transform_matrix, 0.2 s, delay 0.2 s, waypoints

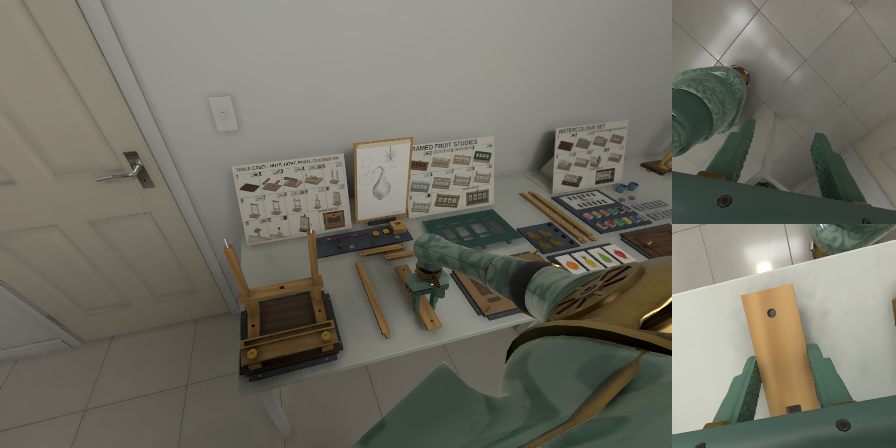R 302 -512 39, -24 9 -97, 35 93 0, 43. L 355 401 368, -1 0 -100, 98 18 -1, 54. Base. Head -35 42. Camera 98 -48 764, 61 -43 -67, -57 -82 0
right matrix: -0.905 0.355 -0.235 0.302 0.344 0.935 0.088 -0.512 0.251 -0.002 -0.968 0.039; gripper: 0.043
left matrix: -0.179 0.984 -0.010 0.355 0.984 0.179 -0.001 0.401 0.001 -0.010 -1.000 0.368; gripper: 0.054
base: 0.000 0.000 0.000
head: -0.610 0.733

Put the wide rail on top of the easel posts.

right matrix: -0.970 0.117 -0.214 0.341 0.110 0.993 0.041 -0.487 0.217 0.016 -0.976 0.120; gripper: 0.033
left matrix: -0.193 0.981 -0.010 0.354 0.981 0.193 0.005 0.401 0.007 -0.008 -1.000 0.368
base: 0.000 0.000 -0.001
